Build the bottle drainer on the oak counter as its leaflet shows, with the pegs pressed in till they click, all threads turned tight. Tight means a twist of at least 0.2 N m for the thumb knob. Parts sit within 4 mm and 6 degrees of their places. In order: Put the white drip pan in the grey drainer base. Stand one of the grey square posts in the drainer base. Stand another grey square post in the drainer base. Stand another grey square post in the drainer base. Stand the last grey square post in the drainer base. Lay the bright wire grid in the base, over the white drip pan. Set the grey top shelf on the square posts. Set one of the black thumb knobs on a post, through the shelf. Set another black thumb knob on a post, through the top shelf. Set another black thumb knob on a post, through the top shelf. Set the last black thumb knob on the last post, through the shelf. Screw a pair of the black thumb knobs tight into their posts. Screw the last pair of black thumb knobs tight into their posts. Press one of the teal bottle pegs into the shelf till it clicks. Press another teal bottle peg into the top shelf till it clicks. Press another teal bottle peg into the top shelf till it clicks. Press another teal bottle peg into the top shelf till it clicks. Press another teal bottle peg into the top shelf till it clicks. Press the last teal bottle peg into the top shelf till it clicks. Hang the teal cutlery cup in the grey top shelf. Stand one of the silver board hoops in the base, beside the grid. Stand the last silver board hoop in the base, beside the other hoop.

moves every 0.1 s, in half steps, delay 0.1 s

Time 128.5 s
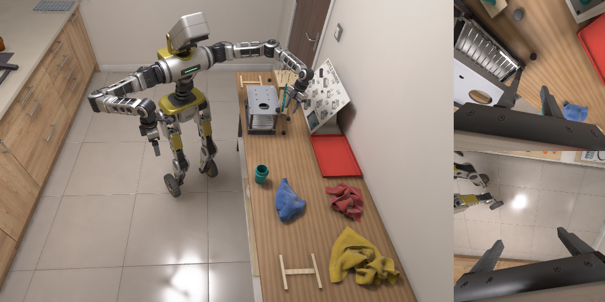C549 R429742464500600500537500407110e369709498 L598767555475595484557501418046e572712625

L514604503496522504500e501542467
L509600503496512501500e498538479
L504582501e498532484
L501558501500502500500
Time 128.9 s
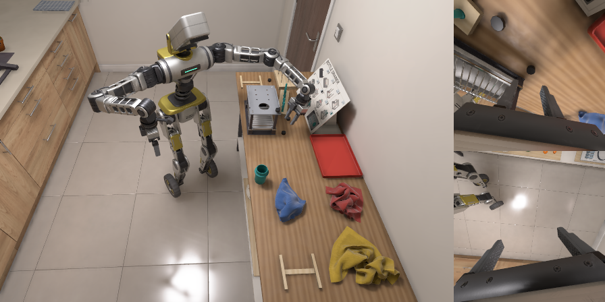C549 R429742464500600500537500407110e369709498 L601789556469594485544500410046e572721618

L500528500
L500508500
hold
hold
L494522494
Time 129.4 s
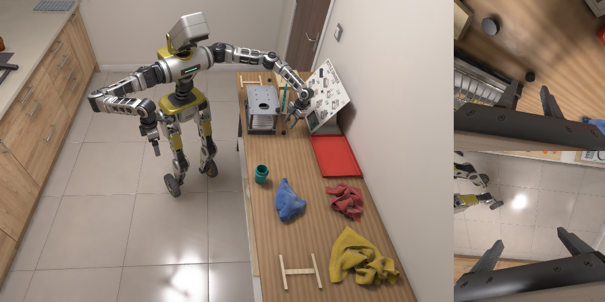C549 R429743464500600500537500407110e369709498 L601794556469594485543500410046e572724616

L486544489
L483552489
L486546492
L487538493
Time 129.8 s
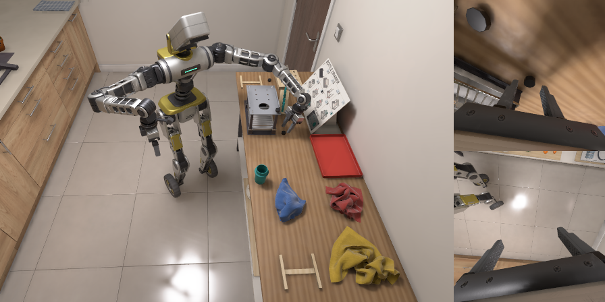C549 R429743464500600500537500407110e369709498 L599803554469594485543500410046e571728615

L490532493
L494520497
hold
hold
